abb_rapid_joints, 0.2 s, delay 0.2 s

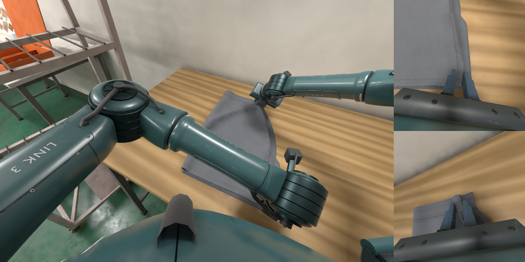R joints 96 42 -121 77 -125 42 98, 670 -333 856, 66 -16 -74, -50 -82 -27, 17. L joints 87 -21 -104 101 -121 78 85, 262 -212 851, 35 -26 -90, -68 -73 -6, 17. Torso joints 345. Base. Head -5 46. Camera 109 -7 1274, 69 -6 -72, -9 -100 0
T_ROB_R: MoveAbsJ [95.5,42.3,-120.5,77.4,-125.3,42.3,97.6], vmax, fine, tool0;
T_ROB_R: g_MoveTo 16.5;
T_ROB_L: MoveAbsJ [87.3,-21.3,-103.5,100.7,-121.3,78.0,84.5], vmax, fine, tool0;
T_ROB_L: g_MoveTo 16.6;
Set_torso [344.9];
Set_base [0.0,0.0,0.0];
Set_head [-5.0,46.1];

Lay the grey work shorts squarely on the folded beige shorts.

T_ROB_R: MoveAbsJ [97.0,42.0,-122.3,77.7,-123.4,46.7,93.2], vmax, fine, tool0;
T_ROB_R: g_MoveTo 29.3;
T_ROB_L: MoveAbsJ [85.6,-20.9,-102.7,100.1,-121.7,73.9,85.4], vmax, fine, tool0;
T_ROB_L: g_MoveTo 29.5;
Set_torso [346.4];
Set_base [0.1,0.1,0.0];
Set_head [-5.1,46.1];
